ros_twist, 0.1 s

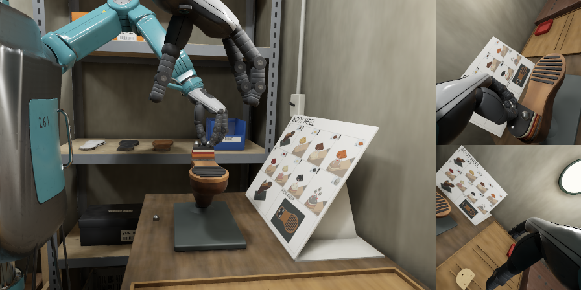R 387 -310 317, 0 0 -100, 100 0 0, 96, tips 15 -12 123, 21 106 124, 4 106 125. L 486 98 201, 0 0 -100, -83 55 0, 7, tips 15 -32 124, 25 -54 126, 7 -55 126. Base. Camera 308 -702 314, 24 96 -15, 97 -24 2

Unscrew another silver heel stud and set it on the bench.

right_twist: {linear: {x: 0.000, y: 0.000, z: 0.000}, angular: {x: 0.00, y: 0.00, z: 0.00}}
right_gripper: {position: 0.096}
right_thumb: {thumb_x: 0.000, thumb_y: 0.000, thumb_z: 0.000}
right_index: {index_x: 0.000, index_y: 0.000, index_z: 0.000}
right_middle: {middle_x: 0.000, middle_y: 0.000, middle_z: 0.000}
left_twist: {linear: {x: 0.000, y: 0.000, z: 0.000}, angular: {x: -0.01, y: 0.01, z: 1.87}}
left_gripper: {position: 0.000}
left_thumb: {thumb_x: 0.000, thumb_y: 0.000, thumb_z: 0.000}
left_index: {index_x: 0.000, index_y: 0.000, index_z: 0.000}
left_middle: {middle_x: 0.000, middle_y: 0.000, middle_z: 0.000}
cmd_vel: {linear: {x: 0.000, y: 0.000}, angular: {z: 0.00}}
